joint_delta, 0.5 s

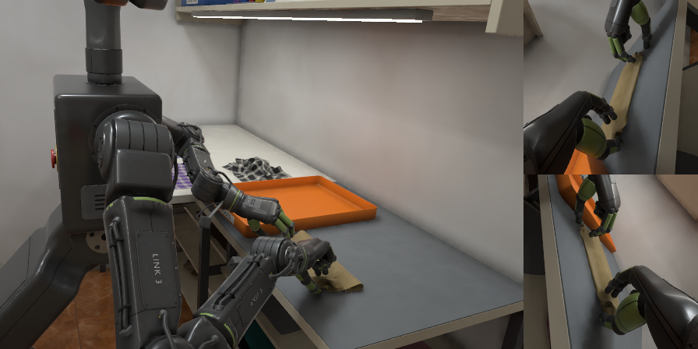R joints -9 47 -15 131 27 -38 -11, 422 -189 824, 57 0 -82, 56 73 39, 33, tips 15 23 124, 23 71 126, 6 72 125, -10 41 65, -21 39 59. L joints 61 34 -101 127 -11 -70 61, 422 6 826, 57 1 -82, -59 70 -40, 30, tips 15 -24 124, 24 -69 125, 7 -69 125, -10 -40 66, -21 -39 59. Torso joints 370. Base. Camera -67 -891 1318, 41 86 -30, 91 -41 7

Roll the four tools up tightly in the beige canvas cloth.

R496507507507505499504503t501497500i500500500m500501500r500499501l500500500 L502504502509503496497499t500500500i500499500m500500500r500500500l500500500 B500500500
